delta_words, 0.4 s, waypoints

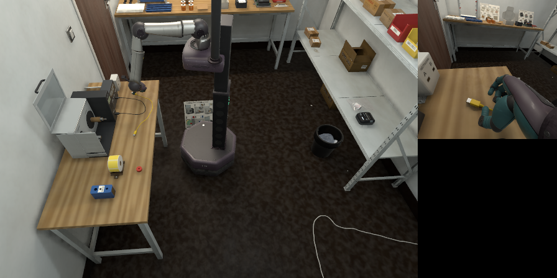R -540 1254 1486, -43 88 21, 44 0 90, 16, tips 17 25 107, 17 69 108, 6 43 74, -10 40 66, -21 39 60. Base. Camera 2115, 0 77 63, 100 0 0

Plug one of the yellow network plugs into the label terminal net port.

R left 11 down 18 away 7 close 6t500505498i500496498m500500498r500500497l500500498 B500500500
